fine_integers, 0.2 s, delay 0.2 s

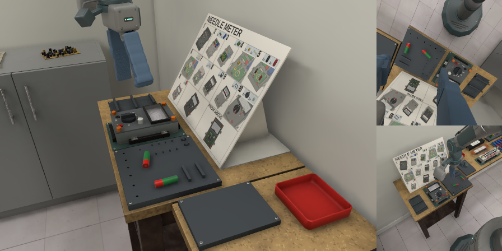R 506 -163 196, 0 0 -100, 0 100 0, 90. Base. Camera 281 -767 431, 46 73 -50, 83 -55 -3
50603,-16318,19574,-3,-31390,14,9000,0,0,0

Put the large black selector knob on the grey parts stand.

51024,-15526,19783,-958,-31371,-37,9000,6,-32,-8
